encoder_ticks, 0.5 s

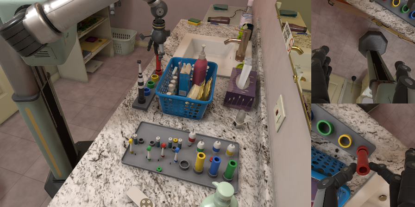R joints 116 -10 -118 80 -61 31 74, 511 110 131, -1 2 -100, -30 95 2, 19, tips 0 -20 144, 23 87 141, 0 17 146, -23 87 142. L joints 159 49 -107 140 -79 56 -91, 301 207 345, 0 0 -100, 0 -100 0, 126, tips 0 76 145, 23 -74 147, 0 -74 147, -23 -74 147. Torso joints 762. Base. Camera 432 -914 670, 5 76 -64, 100 -6 0
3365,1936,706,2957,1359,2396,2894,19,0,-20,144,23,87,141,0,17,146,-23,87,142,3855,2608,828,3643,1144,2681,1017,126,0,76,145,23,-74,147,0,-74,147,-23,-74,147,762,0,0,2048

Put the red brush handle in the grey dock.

3337,1931,696,2952,1369,2373,2894,4,0,-5,139,23,87,142,0,-4,136,-23,87,142,3855,2608,828,3643,1145,2680,1017,126,0,76,145,23,-74,147,0,-74,147,-23,-74,147,762,0,0,2048
